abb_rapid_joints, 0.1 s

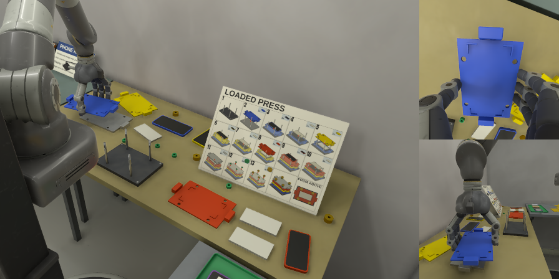R joints -36 53 -4 89 -6 44 11, 572 332 79, 1 1 -100, 99 13 1, 113, tips 0 -71 176, 30 65 178, 0 65 178, -30 65 178. Torso joints 856. Base. Camera -333 -577 794, 75 31 -58, 43 -90 7
MoveAbsJ [-35.6,53.3,-3.9,88.7,-6.2,43.7,10.6], vmax, fine, tool0;
g_MoveTo 112.9;
Set_thumb [0.0,-71.3,176.3];
Set_index [30.3,64.9,177.8];
Set_middle [0.0,64.9,178.0];
Set_ring [-30.3,64.9,178.0];
Set_torso [855.7];
Set_base [0.0,0.0,0.0];

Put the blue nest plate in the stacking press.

MoveAbsJ [-34.1,48.2,-4.4,96.9,-5.1,40.7,11.2], vmax, fine, tool0;
g_MoveTo 97.9;
Set_thumb [0.0,-36.7,175.4];
Set_index [30.3,45.6,178.0];
Set_middle [0.0,46.1,178.1];
Set_ring [-30.3,46.6,178.2];
Set_base [-0.1,0.0,0.0];
